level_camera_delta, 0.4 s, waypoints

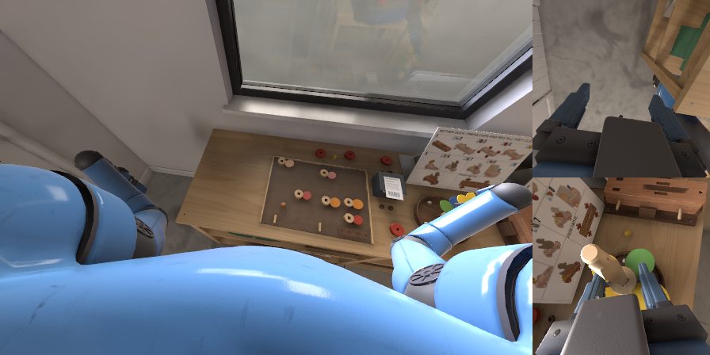R 826 629 227, 65 74 16, 24 0 -97, 53. L -605 732 340, 0 100 0, 99 0 -15, 94. Base. Camera 1650, 0 88 48, 100 0 0

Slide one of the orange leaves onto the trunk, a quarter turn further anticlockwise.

R478478497 L500500500 B500500500
